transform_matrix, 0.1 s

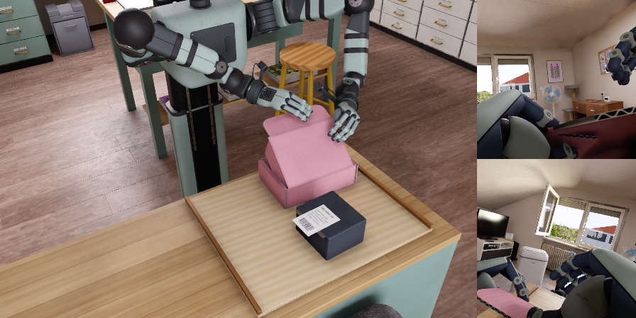R 486 78 1078, 35 67 -66, 88 0 47, 41, tips 16 15 104, 18 68 105, 3 69 105, -11 69 102. L 548 134 1021, 31 -82 -47, -84 0 -54, 2, tips 11 -23 104, 17 -35 103, 3 -40 106, -10 -43 101. Base. Camera 1296 -502 1683, -72 34 -60, 47 88 -5
right matrix: -0.312 0.884 0.347 0.486 0.747 0.002 0.665 0.078 0.588 0.467 -0.661 1.078; gripper: 0.041; thumb: 0.016 0.015 0.104; index: 0.018 0.068 0.105; middle: 0.003 0.069 0.105; ring: -0.011 0.069 0.102
left matrix: -0.447 -0.839 0.310 0.548 -0.567 -0.003 -0.824 0.134 0.692 -0.544 -0.474 1.021; gripper: 0.002; thumb: 0.011 -0.023 0.104; index: 0.017 -0.035 0.103; middle: 0.003 -0.040 0.106; ring: -0.010 -0.043 0.101
base: 0.000 0.000 0.000

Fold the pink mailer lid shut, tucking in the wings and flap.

right matrix: -0.323 0.876 0.359 0.484 0.749 0.005 0.663 0.079 0.579 0.483 -0.657 1.056; gripper: 0.051; thumb: 0.011 0.004 0.105; index: 0.018 0.069 0.106; middle: 0.003 0.069 0.104
left matrix: -0.460 -0.824 0.330 0.546 -0.569 -0.011 -0.822 0.135 0.681 -0.566 -0.464 1.022; gripper: 0.000; thumb: 0.021 -0.059 0.085; index: 0.015 -0.023 0.096; middle: 0.005 -0.026 0.097; ring: -0.010 -0.041 0.100
base: 0.000 0.000 0.001
